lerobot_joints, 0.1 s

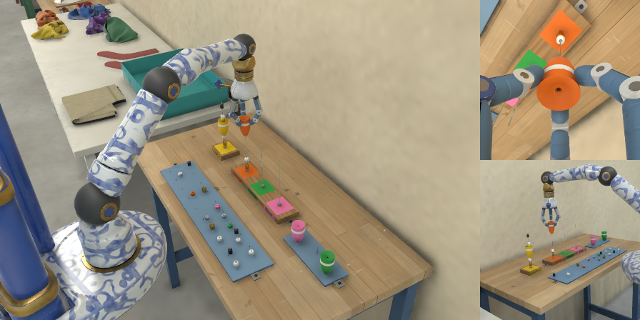R joints -1 42 4 55 -2 85 12, 630 40 232, -2 2 -100, 99 -12 -2, 31, tips 0 -24 146, 20 11 146, -20 12 146. Torso joints 514. Base. Camera -287 -910 979, 56 60 -57, 71 -71 -5
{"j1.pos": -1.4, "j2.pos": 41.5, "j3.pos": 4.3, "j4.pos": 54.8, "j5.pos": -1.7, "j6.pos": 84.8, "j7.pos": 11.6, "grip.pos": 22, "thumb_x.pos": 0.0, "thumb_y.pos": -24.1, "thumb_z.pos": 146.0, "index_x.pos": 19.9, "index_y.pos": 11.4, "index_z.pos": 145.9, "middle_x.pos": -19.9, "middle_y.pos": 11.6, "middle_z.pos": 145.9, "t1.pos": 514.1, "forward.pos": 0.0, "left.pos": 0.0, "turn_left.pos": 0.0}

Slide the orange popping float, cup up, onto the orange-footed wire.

{"j1.pos": -1.3, "j2.pos": 41.9, "j3.pos": 4.2, "j4.pos": 60.6, "j5.pos": -1.7, "j6.pos": 78.6, "j7.pos": 11.6, "grip.pos": 11, "thumb_x.pos": 0.0, "thumb_y.pos": -14.9, "thumb_z.pos": 142.2, "index_x.pos": 8.8, "index_y.pos": 3.7, "index_z.pos": 140.9, "middle_x.pos": -8.8, "middle_y.pos": 3.7, "middle_z.pos": 140.8, "t1.pos": 514.1, "forward.pos": -0.2, "left.pos": -0.2, "turn_left.pos": 0.0}
